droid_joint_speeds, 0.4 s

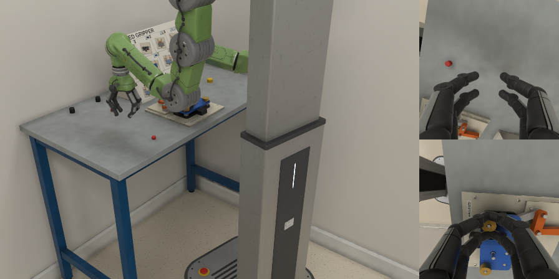R joints -37 -15 41 77 133 129 152, 377 22 53, 0 0 -100, 95 30 0, 0, tips 20 -3 144, 18 3 145, -18 4 145, -18 -2 143. L joints 12 3 3 112 111 159 -45, 423 269 91, 1 0 -100, 81 59 0, 36, tips 18 26 146, 18 -26 147, -18 -27 147, -18 27 147. Torso joints 833. Base. Camera -922 957 776, 68 -55 -48, -63 -77 -1

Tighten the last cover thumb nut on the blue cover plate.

[-0.02, 0.04, -0.07, 0.05, -0.03, 0.02, 0.48, 1.00, 0.000, 0.000, 0.000, 0.000, 0.000, 0.000, 0.000, 0.000, 0.000, 0.000, 0.000, 0.000, 0.00, 0.00, 0.00, 0.00, 0.00, 0.00, 0.00, 0.71, 0.000, 0.000, 0.000, 0.000, 0.000, 0.000, 0.000, 0.000, 0.000, 0.000, 0.000, 0.000, 0.000, 0.000, 0.000, 0.000]
